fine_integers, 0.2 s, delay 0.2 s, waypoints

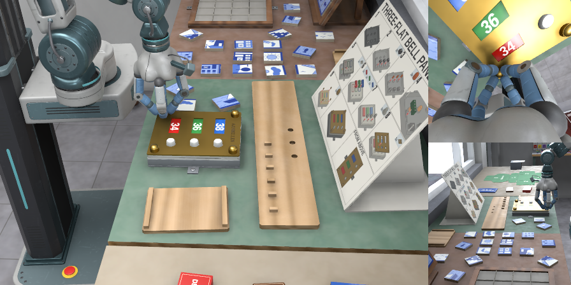R 263 -192 54, 0 0 -100, -100 -6 0, 13, tips 0 -16 156, 16 0 156, 0 16 156, -16 0 157. Base. Camera 381 -1247 725, 0 81 -59, 100 -2 -3
26286,-19249,5422,-22879,21499,-21,1308,0,-1631,15628,1591,0,15647,0,1576,15645,-1620,0,15669,0,0,0

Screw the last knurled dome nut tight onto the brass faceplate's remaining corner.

26285,-19251,5617,-26979,16095,7,2126,0,-1996,15614,1968,0,15643,0,1977,15640,-2049,0,15667,-4,0,-5
